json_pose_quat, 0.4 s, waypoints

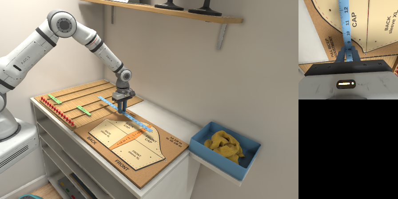R 525 -336 77, 0 0 -100, -92 38 0, 21. Base. Camera -355 -787 665, 85 28 -45, 36 -93 10
{"arm": {"position": [0.525, -0.336, 0.077], "rotation": [0.001, -0.556, 0.831, -0.002], "gripper": 0.021}, "base": [0.000, 0.000, 0.000]}

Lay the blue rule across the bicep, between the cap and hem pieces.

{"arm": {"position": [0.435, -0.427, 0.076], "rotation": [-0.003, -0.567, 0.824, -0.001], "gripper": 0.008}}
